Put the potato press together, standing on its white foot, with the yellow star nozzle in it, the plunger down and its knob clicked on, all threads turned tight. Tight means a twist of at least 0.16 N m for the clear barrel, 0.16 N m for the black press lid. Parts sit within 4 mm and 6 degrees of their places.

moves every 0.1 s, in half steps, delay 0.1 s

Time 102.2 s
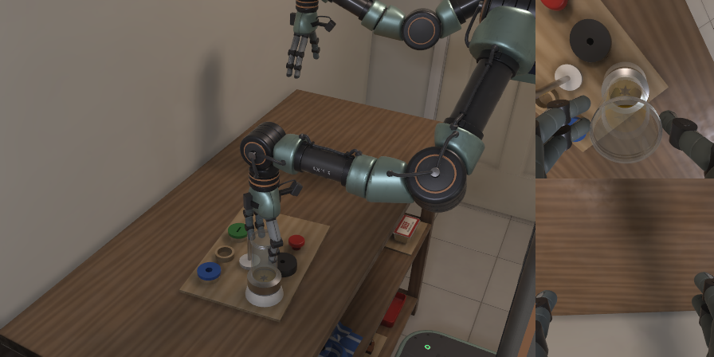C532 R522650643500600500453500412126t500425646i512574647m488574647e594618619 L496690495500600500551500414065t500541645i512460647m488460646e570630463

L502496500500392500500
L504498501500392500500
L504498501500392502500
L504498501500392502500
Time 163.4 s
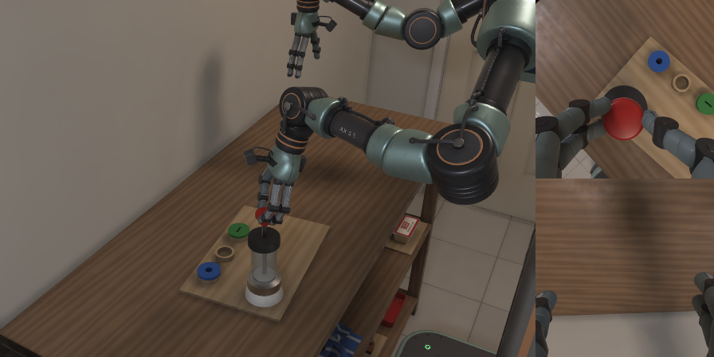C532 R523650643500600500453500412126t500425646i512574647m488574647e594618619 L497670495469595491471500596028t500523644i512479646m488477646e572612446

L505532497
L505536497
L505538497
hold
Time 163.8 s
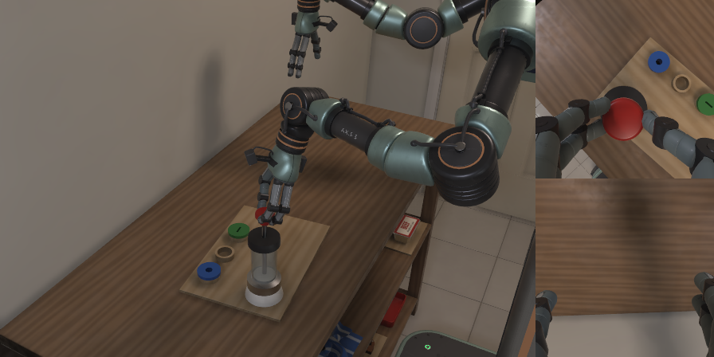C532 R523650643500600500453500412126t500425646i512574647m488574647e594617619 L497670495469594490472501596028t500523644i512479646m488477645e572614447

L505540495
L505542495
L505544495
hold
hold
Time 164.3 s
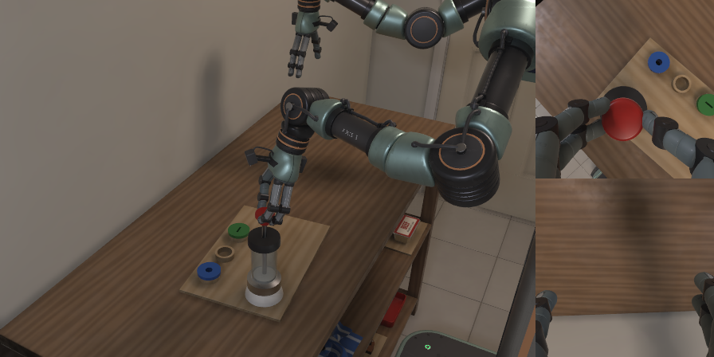C532 R523650643500600500453500412126t500425646i512574647m488574647e594617620 L497670495468594490472501596028t500523644i512479646m488476645e572614447

L505526495t500468484i500527489m500528490
L505508495t500473489i500523492m500524493
L503492496t500478492i500518494m500520495
L505478497t500481493i500516495m500517495
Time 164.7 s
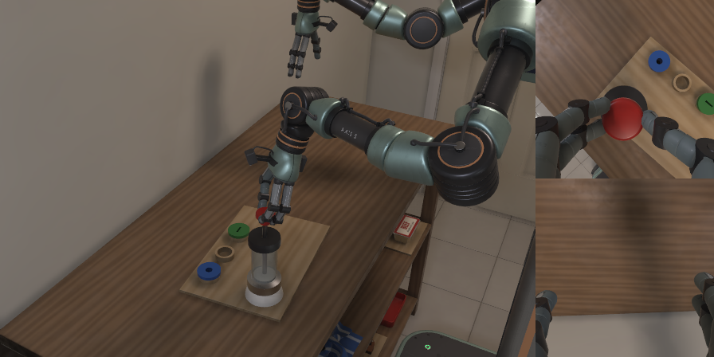C532 R523650643500600500453500412126t500425646i512574647m488574647e594618620 L497670495470595490472501596028t500523644i512479646m488477645e572613446

L506478499t500483494i500514496m500515496
Lt500484494i500512496m500514496
Lt500485496i500511497m500513497
Lt500486496m500512497
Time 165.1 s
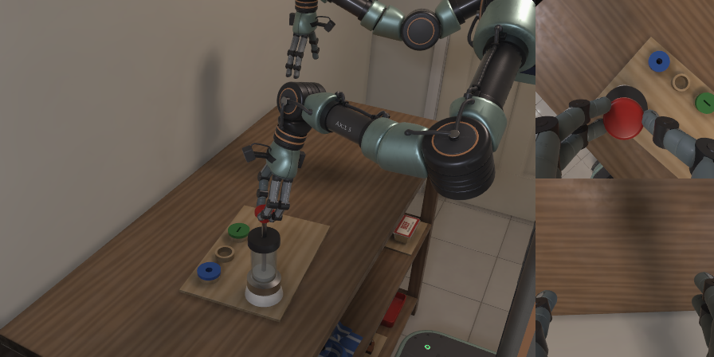C532 R522650642500600500453500412126t500425646i512574647m488574647e594618619 L497667495471595491471501596029t500524645i512479646m488477646e570607444

Li500510497
L502498500t500486495m500511497
Li500509497
hold
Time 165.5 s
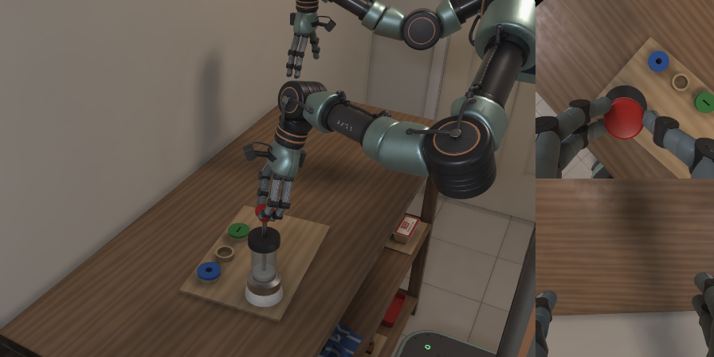C532 R522650643500600500453500412126t500425646i512574647m488574647e594618619 L497667495471595491471500596029t500524645i512479646m488477646e570607444

L506500499m500510497
L504506499
L504510501
L502512500t500487496i500508498m500510498
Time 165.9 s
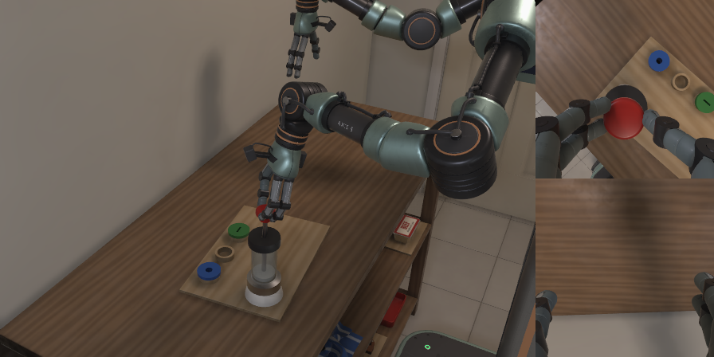C532 R522650643500600500453500412126t500425646i512574647m488574647e594618619 L497668495471595491471500596029t500524645i512479646m488477646e570608444

L502508500t500494498i500504499m500505499
L504504501t500501500i500499500m500500501
Lt500502500i500498500m500498500
Lt500502500i500497500m500497500
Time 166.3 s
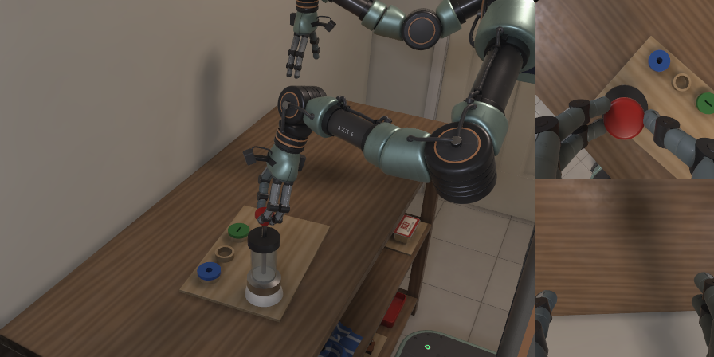C532 R522650643500600500453500412126t500425646i512574647m488574647e594618619 L497669495470595491471500596031t500526645i512479646m488477646e571610445

Lt500503500i500496500m500496500
Lt500508500i500489500m500491500
Lt500517500i500481500m500485500
Lt500514500i500485500
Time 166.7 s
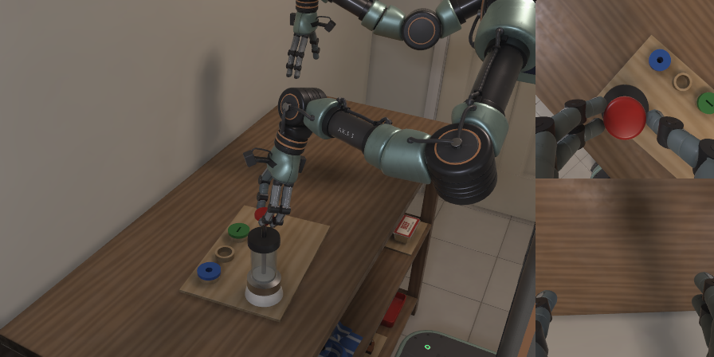C532 R522650643500600500453500412126t500425646i512574647m488574647e594618619 L497670495471595491471500596039t500530645i512474647m488472646e572611445

Lt500508500
hold
hold
hold
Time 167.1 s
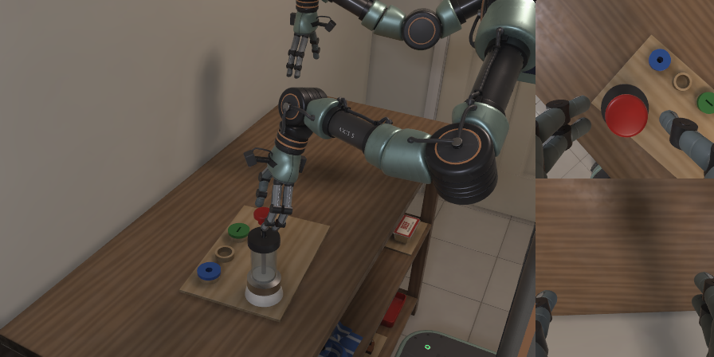C532 R522650643500600500453500412126t500425646i512574647m488574647e594618619 L497670495471595491471500596066t500542645i512459647m488459646e572611445

hold
L521480516491500504500t500505500i500495500m500495500
L538464534484498509500t500507500i500493500m500493500
L545470551484498509500
L546486560486500508500m500496500
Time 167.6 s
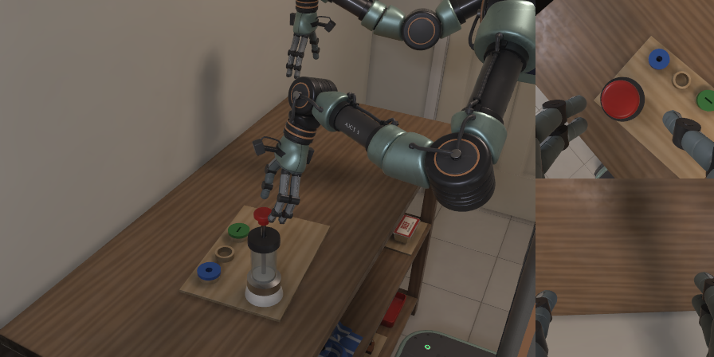C532 R522650643500600500453500412126t500425646i512574647m488574647e594618619 L500667498468594486471505596072t500545645i512456647m488456646e573616448

L545498565488500508500
L544506567491500506500
L542512569493500505500
L542516567493500505500
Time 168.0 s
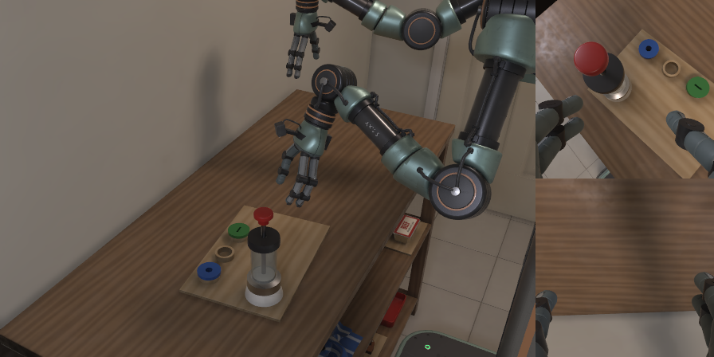C532 R522650643500600500453500412126t500425646i512574647m488574647e594618619 L509666512463590478471511595079t500549645i512453647m488453646e583641471

L537516562495500505500
L531514549495500505500
L519510528
L508504510
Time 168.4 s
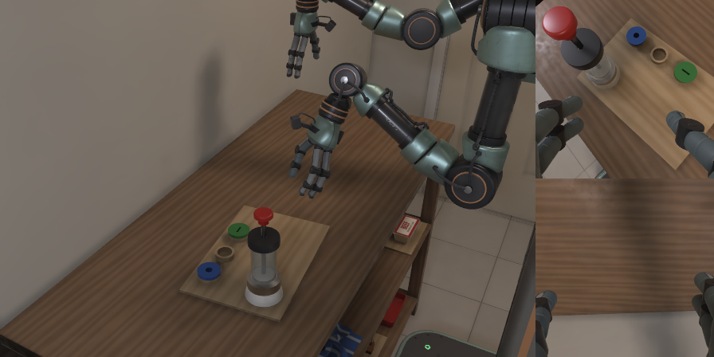C532 R523650643500600500453500412126t500425646i512574647m488574647e594618619 L516669524460588475471513595079t500549645i512453647m488453646e599653500

hold
hold
L502498498
hold
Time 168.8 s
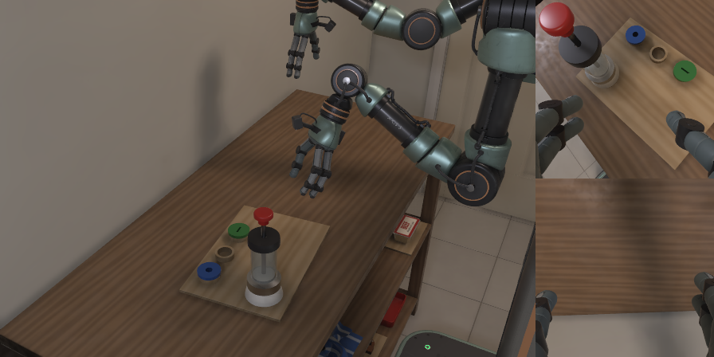C532 R522650643500600500453500412126t500425646i512574647m488574647e594618619 L516670524460588475470514595079t500549645i512453647m488453646e602653503

hold
hold
hold
hold
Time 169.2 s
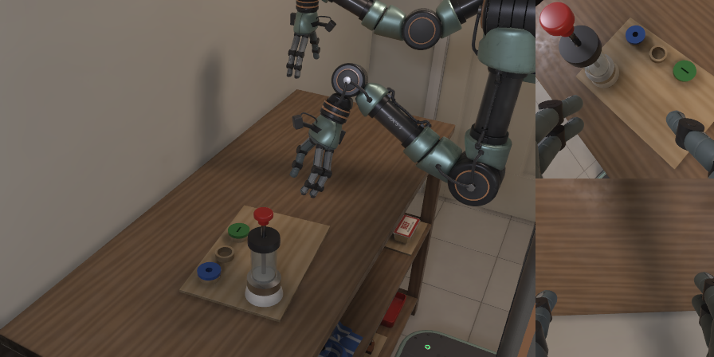C532 R523650643500600500453500412126t500425646i512574647m488574647e594618619 L516670524460588475470514595079t500549645i512453647m488453646e602653503

hold
hold
hold
hold
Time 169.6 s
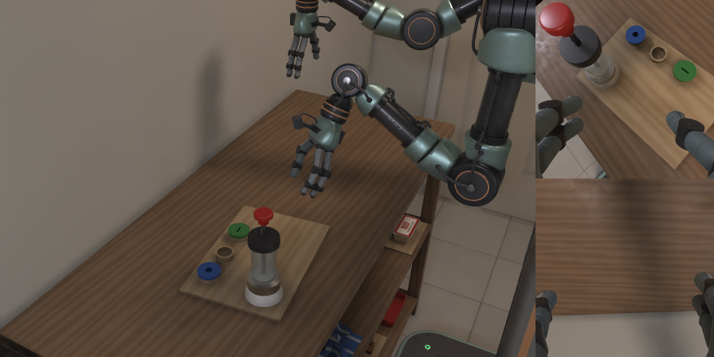C532 R522650643500600500453500412126t500425646i512574647m488574647e594618619 L516670524460588475470514595079t500549645i512453647m488453646e602653503

hold
hold
hold
hold
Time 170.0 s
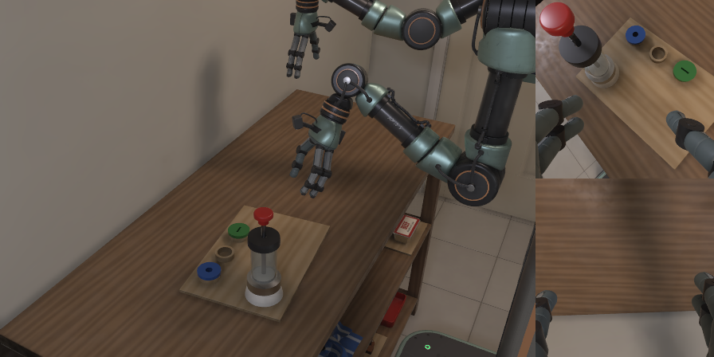C532 R522650643500600500453500412126t500425646i512574647m488574647e594618619 L516670524460588475470514595079t500549645i512453647m488453646e602653503

done
